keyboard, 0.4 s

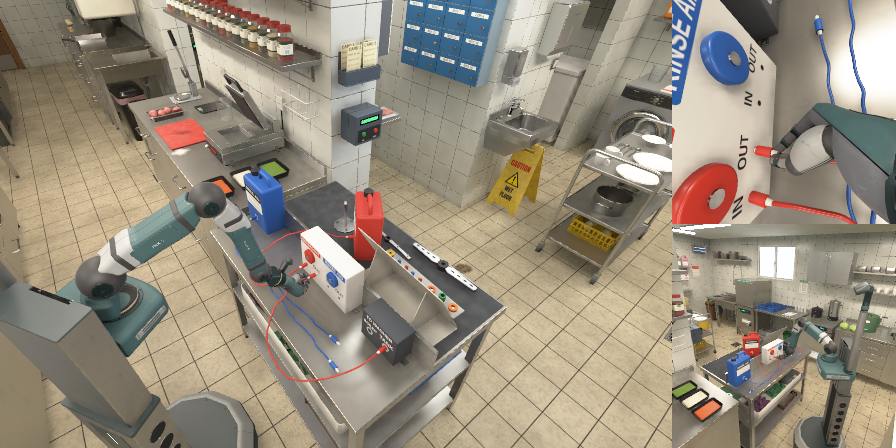R -109 1075 956, 42 39 82, 41 73 -55, 0, tips 15 36 124, 16 55 126, 6 43 74. Base. Camera 1138, 0 64 77, 100 -1 0

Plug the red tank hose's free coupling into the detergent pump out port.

> d8 r2 w5 thumb 2 12 -6 index 3 -11 -7 middle 0 0 -4
